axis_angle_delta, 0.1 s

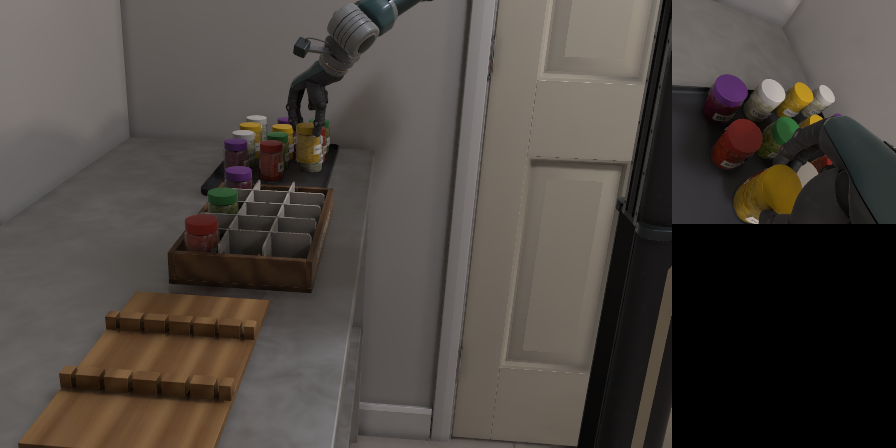R 467 -367 117, 1 -1 -100, 70 -71 1, 39, tips 15 18 124, 23 72 126, 7 73 125, -10 40 60, -21 40 54. Base. Camera 316 1021 446, 6 -93 -36, -100 -8 3

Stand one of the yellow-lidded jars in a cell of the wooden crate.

position: 0.4 2.0 4.3; rotation: 0.44 0.40 0.81 0.1; gripper: 2.5; thumb: 0.1 1.5 -0.3; index: -0.1 -0.8 -0.1; middle: 0.0 -0.8 -0.2; ring: 0.0 0.1 -0.2; little: 0.0 0.0 -0.2
base: 0.0 0.0 0.0
